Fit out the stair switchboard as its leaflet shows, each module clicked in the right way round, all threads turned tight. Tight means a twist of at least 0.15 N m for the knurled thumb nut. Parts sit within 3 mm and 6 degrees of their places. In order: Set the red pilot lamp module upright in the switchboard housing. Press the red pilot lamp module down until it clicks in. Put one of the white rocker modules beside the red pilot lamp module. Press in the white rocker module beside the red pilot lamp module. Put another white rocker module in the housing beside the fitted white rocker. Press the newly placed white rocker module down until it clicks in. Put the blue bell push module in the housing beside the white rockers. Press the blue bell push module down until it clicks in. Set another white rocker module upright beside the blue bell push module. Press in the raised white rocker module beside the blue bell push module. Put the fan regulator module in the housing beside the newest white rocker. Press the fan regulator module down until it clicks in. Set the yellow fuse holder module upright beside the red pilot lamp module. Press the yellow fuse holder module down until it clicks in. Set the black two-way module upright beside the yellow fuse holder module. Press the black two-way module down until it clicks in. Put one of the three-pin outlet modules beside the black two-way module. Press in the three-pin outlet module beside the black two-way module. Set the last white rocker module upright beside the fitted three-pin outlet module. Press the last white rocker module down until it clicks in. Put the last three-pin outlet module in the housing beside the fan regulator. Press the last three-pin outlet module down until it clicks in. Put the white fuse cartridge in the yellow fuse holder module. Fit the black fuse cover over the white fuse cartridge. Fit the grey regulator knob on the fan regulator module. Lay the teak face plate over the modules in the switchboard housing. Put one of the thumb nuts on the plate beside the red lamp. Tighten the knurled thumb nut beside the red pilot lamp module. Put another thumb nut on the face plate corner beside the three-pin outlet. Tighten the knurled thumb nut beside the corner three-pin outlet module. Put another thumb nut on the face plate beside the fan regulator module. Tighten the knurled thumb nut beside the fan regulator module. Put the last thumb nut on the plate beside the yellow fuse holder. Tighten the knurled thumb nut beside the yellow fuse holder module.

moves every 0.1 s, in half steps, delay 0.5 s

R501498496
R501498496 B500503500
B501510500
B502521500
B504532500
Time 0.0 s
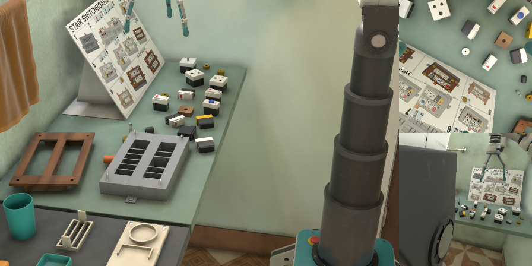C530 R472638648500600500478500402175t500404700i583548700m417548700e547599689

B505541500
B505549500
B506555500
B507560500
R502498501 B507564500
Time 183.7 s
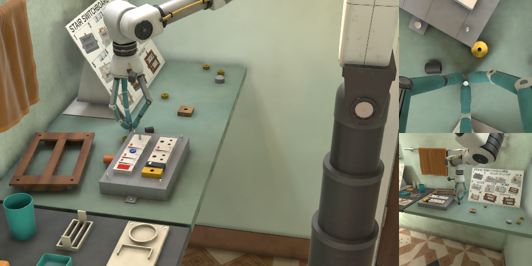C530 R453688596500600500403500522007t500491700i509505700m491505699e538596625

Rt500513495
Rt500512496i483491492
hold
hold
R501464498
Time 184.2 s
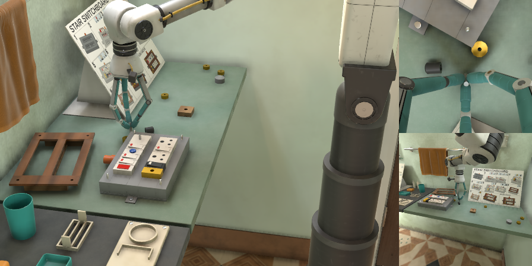C530 R453688596500600500403500522004t500493699i507504700m492505699e538596625

R502432494500498500500
R507408475500494500500
R519410445500486500500
R529436406500476500500e489484502
R539466376501466498500
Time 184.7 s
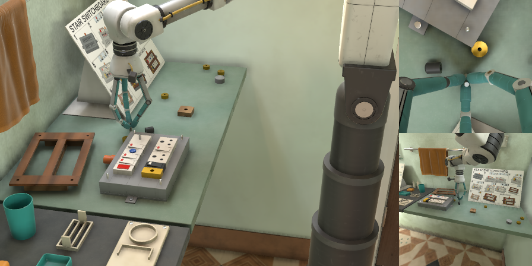C530 R453688596500600500403500522002t500494699i507504699m493504699e538596625

R544488356501462498500
R547496349501460498500
R548498347498458499500
R548498347498458499500
R548498347498458499500e457524445
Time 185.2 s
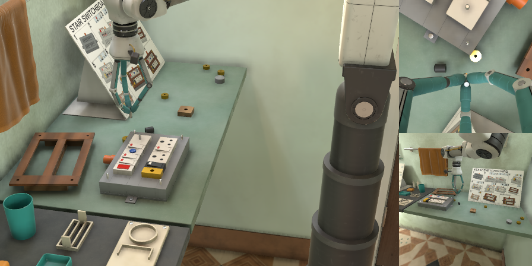C530 R454674590499600500402499517002t500494699i507504699m493504699e538592628

R546500351500460500500e455522440
R540508374500466500500
R530518404500476500500t500511496i482492492m517491492
R519518445498486499500
hold
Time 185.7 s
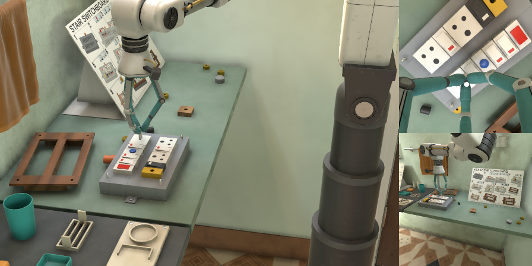C530 R465672557500600500401500485002t500494699i507504699m493504699e531596619

hold
hold
hold
hold
R501502498
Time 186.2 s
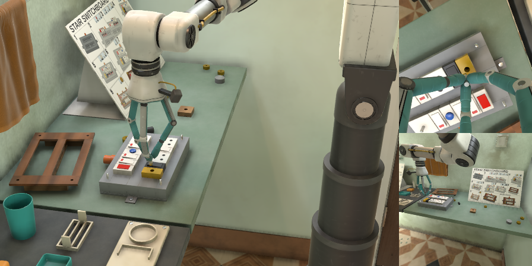C530 R472674533500600500407500464003t500494699i507504699m493504699e523601608

R501506498502500501500
R501508498
R501508498
R501508498
R501508498
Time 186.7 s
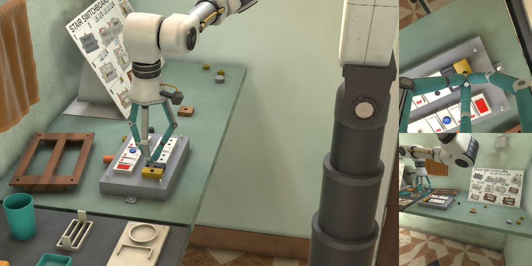C530 R472675531500600499407500462003t500494699i507504699m493504699e523602608

hold
R501502498
hold
hold
hold
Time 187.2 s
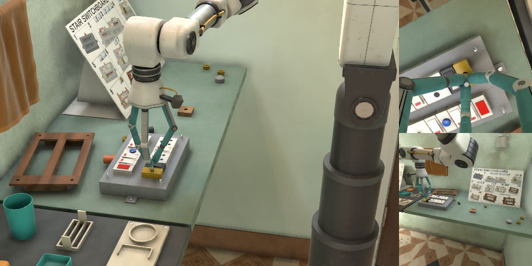C530 R472677532500600500407500462003t500494699i507504699m493504699e523602607

R503504499
R503510499
R503516499
R501516498
hold
hold
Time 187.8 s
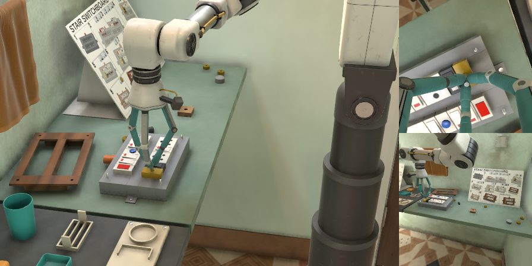C530 R472678532500600500407500462003t500494699i507504699m493504699e524603607

R501502498
hold
hold
Rt500505498i491496496m509496496
Rt500500501i500500501m500500501
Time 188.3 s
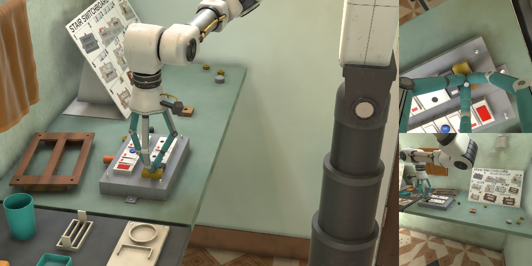C530 R472681532500600500407500462002t500493699i507504699m493504699e524604607

Rt500499500i501500500m499500500
Rt500499500i501501500m499501500
Rt500498499i501501499m498501499
Rt500498500i502501500m498501500
Rt500495500i504502500m496502500
Ri503502500
Ri503502500
hold
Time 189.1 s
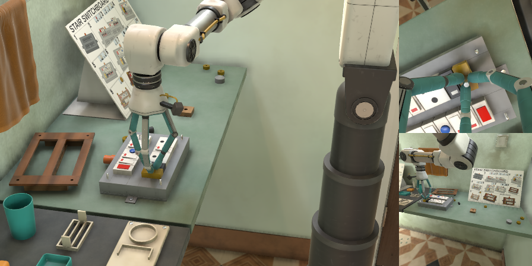C530 R472681532500600500407500462007t500491699i509505699m491505699e524604606

R501484496t500499500
R501462496
R499450515t500493500i505503500m494503500
R497458546t500493500i506503500
R496476582
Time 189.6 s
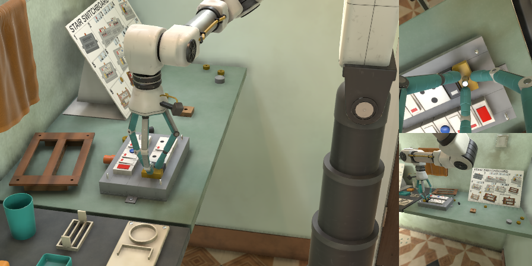C530 R472681532500600500407500462016t500486699i513507699m487507699e524604606

R495490614501502498500
R494498633m499501500e557462582
R493502641e562458579
R493504643502502501500e562458573
R493504643
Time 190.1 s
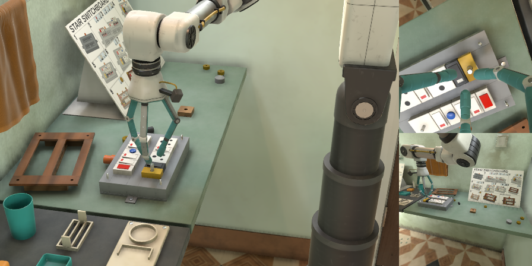C530 R472674536500600500407500462029t500479699i518510699m482510699e524601609

R493504643502502501500
R493502641
R493502630
R495502607500502500500
R497500574
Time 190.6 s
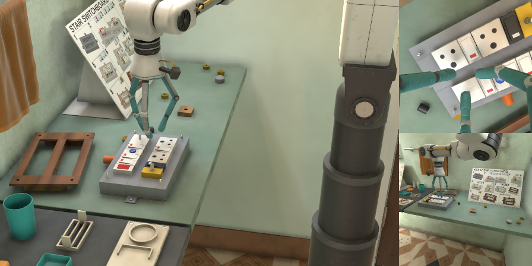C530 R470674562500600500407500463031t500478699i519511699m481511699e536594625

R500498539
hold
R500498500
R501498498
hold
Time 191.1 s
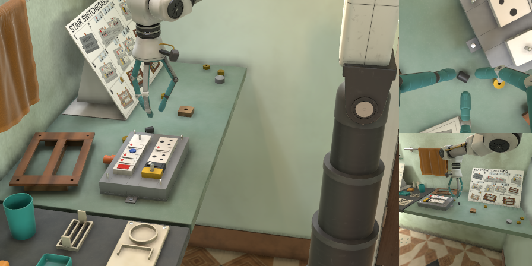C530 R469676591500600500407500464031t500478699i519511699m481511699e547587635

R501500498
R501514498
R501530496
R503542497
R503546497
R503546499
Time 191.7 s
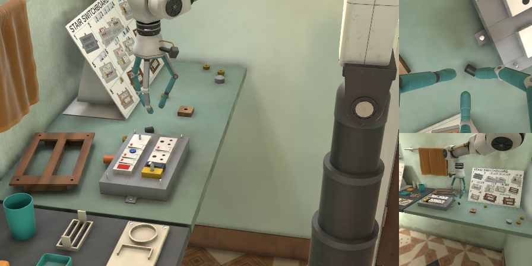C530 R468676597500600500406500465031t500478699i519511699m481511699e549586637

R501546498e497514492
R501546498e497514492
R501542498e497512492
R503530499
hold
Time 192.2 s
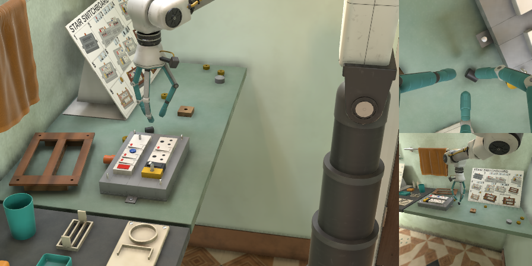C530 R468683597500600500406500465031t500478699i519511699m481511699e549588635

hold
Rt500502500i498499500m502499500
Rt500504500i496498500m504498500
Ri496498500
Rt500504500i496498500m504498500
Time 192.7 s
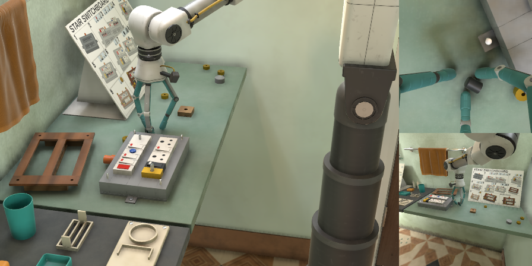C530 R468693597500600500406500465031t500478699i519511699m481511699e548592633

Rt500504500i496498500m504498500
Rt500502499i496498499m503498499
Rt500506498i490494496m510494496
Rt500512495i482490492m518490492
Rt500515494i477488490m523488490
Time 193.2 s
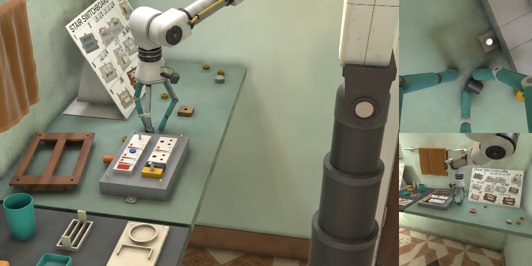C530 R468693597500600500406500465023t500482699i515509699m484509699e548592633

Ri478491491
Rt500508497
Rt500507498
hold
Ri478493491
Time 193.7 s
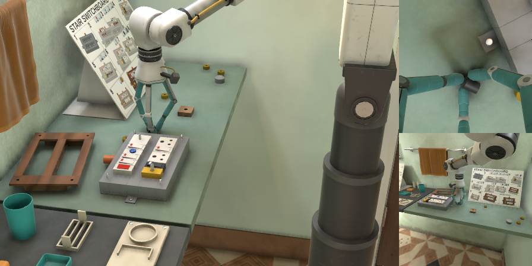C530 R468693597500600500406500465010t500492696i512503698m487504698e548592633

hold
hold
R501464496m522492491
R501428496500502500500
R499396497497506501500
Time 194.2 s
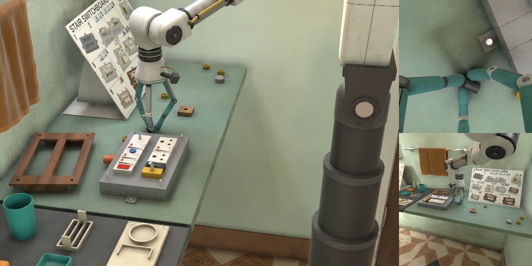C530 R468693597500600500406500465008t500493696i512502698m488503697e548592633

R501390496491516501500
R504412491472542500500
R507442488452568497500i477494491
R508472484437588491500
R506490483429594484500e558490522
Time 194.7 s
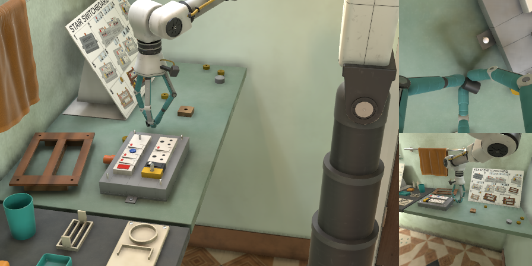C530 R468686597500600500406500466008t500493696i512502698m488504697e548590634

R505500482426594474500m522493491e544496515
R505504482426592465500
R503504480423586455500
R506506479422580447500
R505508476420572440500m523493491
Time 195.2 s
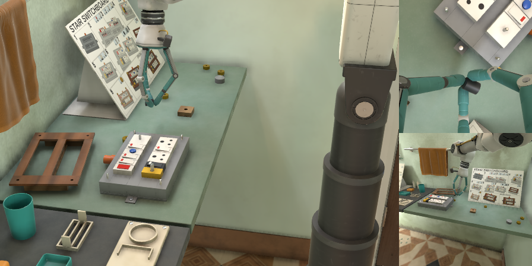C530 R469672593497596473400498507008t500493696i512503698m488503697e556584640

R505508476419564433500
R506510474419554426500
R504512472418544424500t500506498
R504524474425534426500
R503538475434524436500
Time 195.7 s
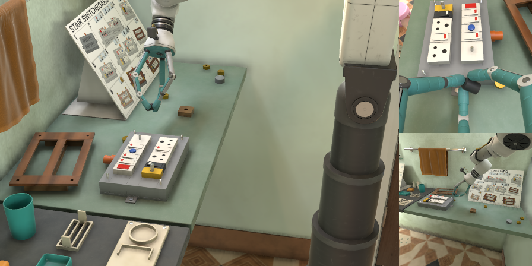C530 R469671586489569429430546555008t500493696i512503698m488504697e563586641

R505550482458512458500
R504554489478506479500m523493491
R505546493
R504534495
R504518495
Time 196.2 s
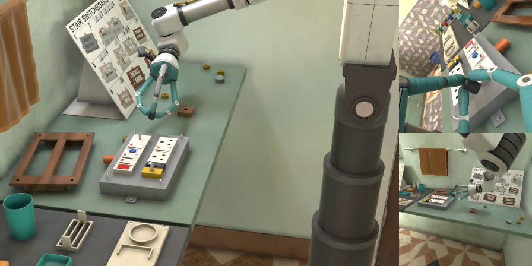C530 R469672580484526405489595528008t500493696i512503698m488504697e556600632

hold
Rm523494491
hold
Ri476494491
hold
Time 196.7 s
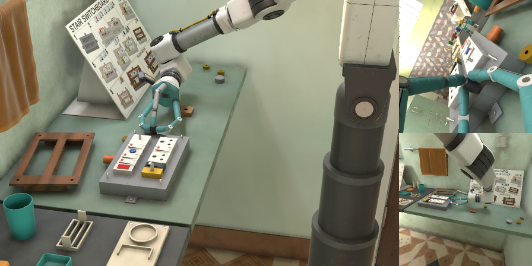C530 R469682578483514402503599513008t500493696i512503698m488504697e543609618

Rt500503499i488497496m512497496
Rt500501500i500499500m501500500
Rt500499500i501501500m499501500
Rt500499500i501501500m499501500
Rt500498500i501502500m499502500
